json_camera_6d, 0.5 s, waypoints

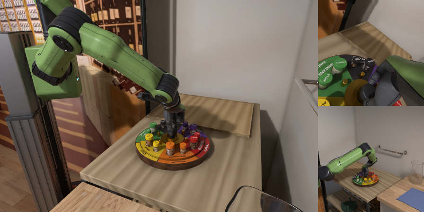R 50 88 750, 2 92 39, 39 -36 85, 16, tips 11 25 124, 18 68 125, 6 45 70, -10 42 62. Base. Camera 444, -2 -92 -38
{"arm": {"position": [0.050, 0.088, 0.750], "rotation": [-0.922, -0.128, 0.364, 0.386, -0.365, 0.847], "gripper": 0.016, "thumb": [0.011, 0.025, 0.124], "index": [0.018, 0.068, 0.125], "middle": [0.006, 0.045, 0.070], "ring": [-0.010, 0.042, 0.062]}, "base": [0.000, 0.000, 0.000]}

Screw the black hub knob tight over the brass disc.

{"arm": {"position": [0.050, 0.088, 0.750], "rotation": [-0.922, -0.130, 0.364, 0.386, -0.365, 0.847], "gripper": 0.025, "thumb": [0.015, 0.019, 0.125], "index": [0.016, 0.074, 0.126], "middle": [0.006, 0.045, 0.069], "ring": [-0.010, 0.042, 0.062]}, "base": [0.000, 0.000, 0.000]}
